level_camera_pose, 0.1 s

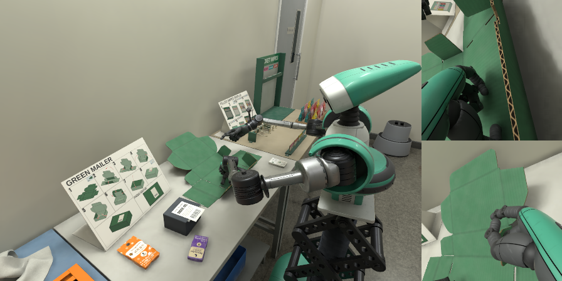R 117 621 1302, -46 34 -82, -77 30 56, 0, tips 33 78 95, 29 110 121, 6 40 64, -10 37 59, -22 37 54. L 68 758 1082, -32 94 11, -30 1 -95, 29, tips 15 -16 107, 16 -78 107, 6 -44 74, -10 -40 66, -22 -39 59. Base. Camera 758, 0 43 90, 100 1 0
R529655576454534418423530556000t500500500i500500500m500500500r500500500l500500500 L517689520468594511470501405029t500500500i500500500m500500500r500500500l500500500 B500500500

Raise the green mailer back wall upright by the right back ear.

R529656576454534418423531556000t499485515i496499501m500501501 L517694520468594510469500405034t502503503i500497502
